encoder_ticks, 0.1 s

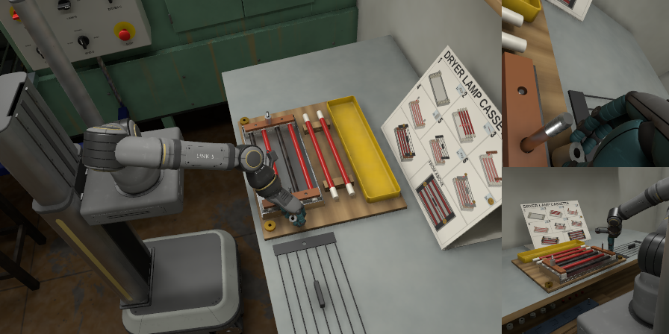R joints 82 46 70 113 -94 46 82, 484 -219 41, 0 0 -100, 73 -68 0, 17, tips 12 24 104, 20 53 106, 5 53 105. Torso joints 520. Base. Camera 460 -816 1009, -6 63 -78, 99 -8 -13
2985,2573,2848,3333,974,2569,2979,17,12,24,104,20,53,106,5,53,105,520,0,0,2048

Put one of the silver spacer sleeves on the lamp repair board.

2976,2506,2911,3284,1097,2690,3012,23,12,19,104,20,59,106,5,58,105,521,0,0,2048
